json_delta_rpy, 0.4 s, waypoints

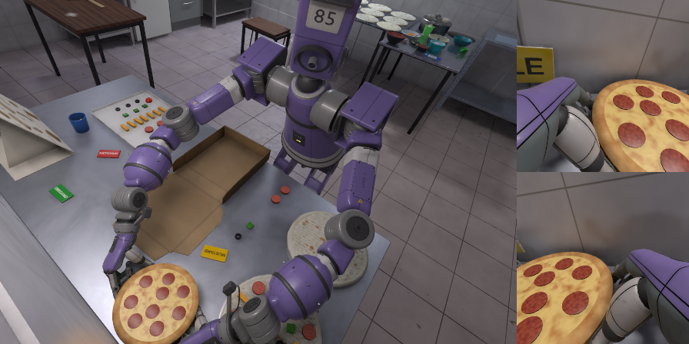R 721 -36 13, 1 67 -74, 100 0 0, 71, tips 15 -13 123, 15 104 124, 6 44 74, -9 33 67. L 721 128 13, 1 -67 -74, -100 -1 0, 71, tips 15 12 123, 15 -105 124, 6 -44 74, -9 -33 67. Base. Camera 789 306 759, -59 -36 -72, -62 77 12

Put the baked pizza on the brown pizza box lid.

{"right": {"position": {"x": -0.4, "y": 4.4, "z": 13.9}, "rotation": {"roll": 10.6, "pitch": 0.1, "yaw": 0.1}, "grip": 0.75, "thumb": {"thumb_x": -0.1, "thumb_y": -0.7, "thumb_z": 0.5}, "index": {"index_x": 0.0, "index_y": 1.7, "index_z": -0.2}, "middle": {"middle_x": -0.3, "middle_y": 0.0, "middle_z": -0.1}, "ring": {"ring_x": 0.0, "ring_y": 0.0, "ring_z": 0.1}}, "left": {"position": {"x": -0.1, "y": -4.5, "z": 15.0}, "rotation": {"roll": -10.7, "pitch": 0.0, "yaw": 0.0}, "thumb": {"thumb_x": 0.8, "thumb_y": -0.1, "thumb_z": 0.2}, "index": {"index_x": 0.7, "index_y": 0.4, "index_z": 0.2}, "middle": {"middle_x": 0.0, "middle_y": 0.0, "middle_z": -0.1}, "ring": {"ring_x": -0.3, "ring_y": -0.2, "ring_z": -0.3}}}
